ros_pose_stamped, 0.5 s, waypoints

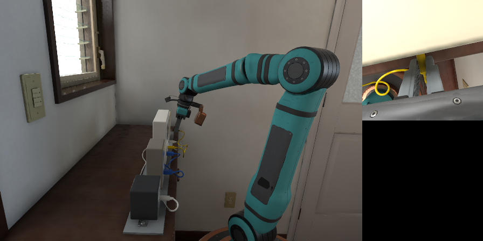R 526 -110 52, 20 15 -97, 61 -79 0, 11. Camera -122 713 390, 58 -77 -27, -79 -61 4
pose: {position: {x: 0.5261, y: -0.1105, z: 0.0518}, orientation: {x: -0.940, y: -0.319, z: -0.119, w: 0.038}}
gripper: {position: 0.0110}

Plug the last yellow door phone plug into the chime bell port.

pose: {position: {x: 0.5316, y: -0.1054, z: 0.0502}, orientation: {x: -0.940, y: -0.318, z: -0.118, w: 0.039}}
gripper: {position: 0.0004}
